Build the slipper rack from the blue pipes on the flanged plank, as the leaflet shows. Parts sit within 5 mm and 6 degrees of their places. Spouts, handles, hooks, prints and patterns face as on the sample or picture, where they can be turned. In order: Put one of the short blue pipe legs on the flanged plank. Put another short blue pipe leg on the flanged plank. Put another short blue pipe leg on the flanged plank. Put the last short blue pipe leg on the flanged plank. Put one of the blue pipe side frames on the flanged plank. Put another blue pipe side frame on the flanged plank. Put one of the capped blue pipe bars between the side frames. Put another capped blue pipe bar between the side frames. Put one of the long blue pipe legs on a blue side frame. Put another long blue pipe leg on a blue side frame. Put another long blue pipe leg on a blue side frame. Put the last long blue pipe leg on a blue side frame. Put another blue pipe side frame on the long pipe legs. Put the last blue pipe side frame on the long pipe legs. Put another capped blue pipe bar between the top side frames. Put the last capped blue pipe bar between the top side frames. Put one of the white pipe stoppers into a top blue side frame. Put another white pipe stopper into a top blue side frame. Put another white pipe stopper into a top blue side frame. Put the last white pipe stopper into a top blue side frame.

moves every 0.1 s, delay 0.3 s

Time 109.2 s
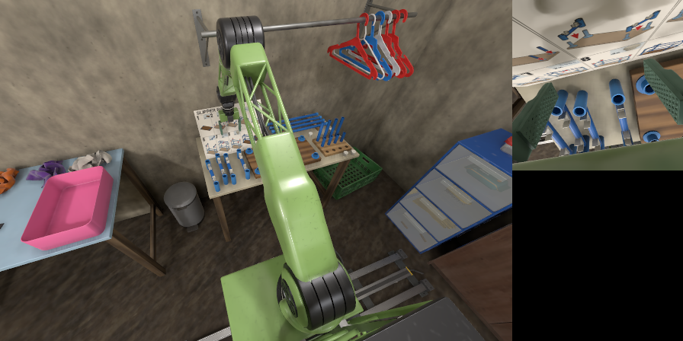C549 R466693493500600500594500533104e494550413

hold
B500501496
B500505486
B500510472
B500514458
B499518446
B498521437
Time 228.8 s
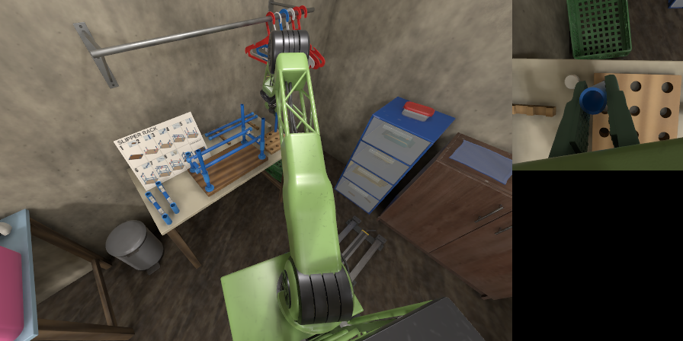C549 R542692538527588538582499443018e531560427

R469472467500499500500
R468476463
R468478462499499500500
R468479462499499500500
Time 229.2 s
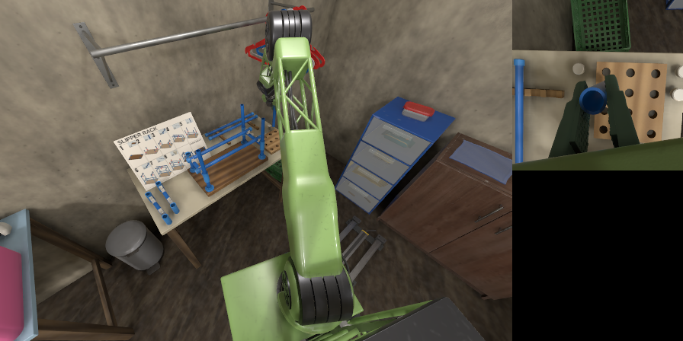C549 R535677530526588539583500444018e528546418

R468479462
R469478462500499500500
R468478463
R466478464499499500500
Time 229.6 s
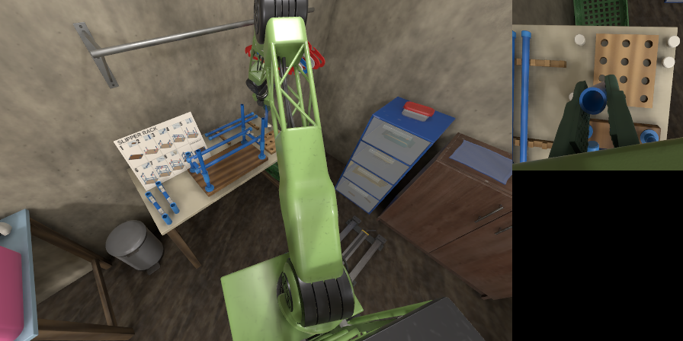C549 R521667514526588539584500446018e519531406

R465480468
R466483474
R472489482
R482496489
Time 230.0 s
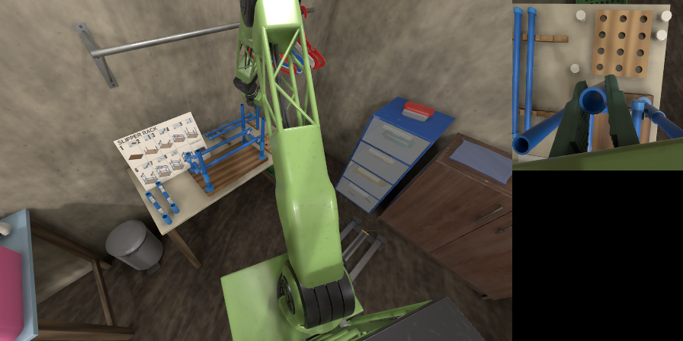C549 R507657498525588540585500447018e512519394

R491500495500499501500
R497500498
hold
hold
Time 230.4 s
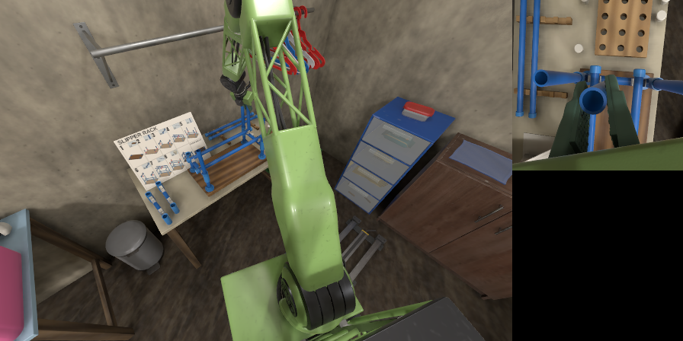C549 R496652489525588539585499447018e505514387

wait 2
B501498503
B503493511
B506485523
B509477535
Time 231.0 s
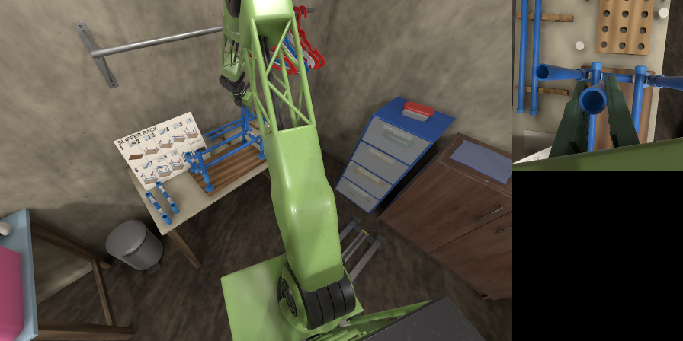C549 R495652488524589540585500448018e505514386

B511469546
B511462556
B512456564
B512451570
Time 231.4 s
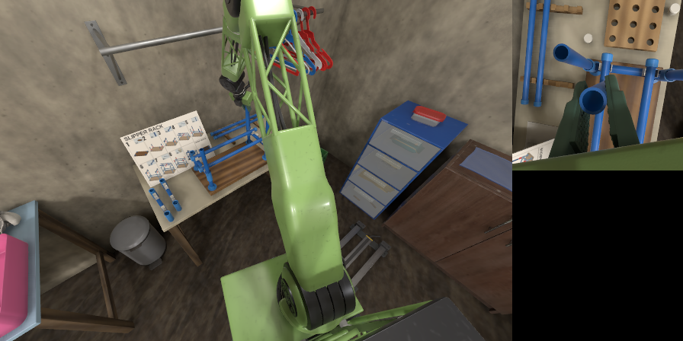C549 R495652488524589540585500448018e505514386

B509447574
B506444577
B503443577
B500445576
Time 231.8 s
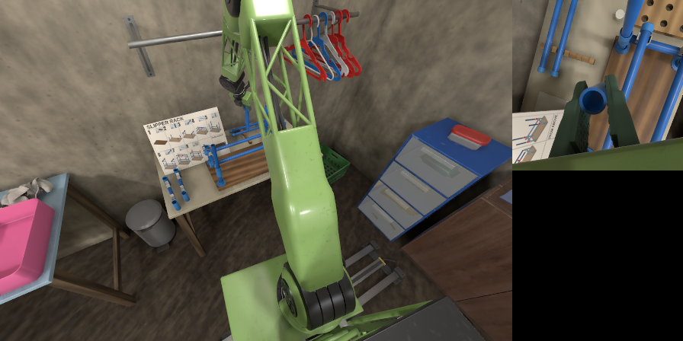C549 R495653488524589540585500447018e505514386

B497448572
B495452567
B493458560
B492466551
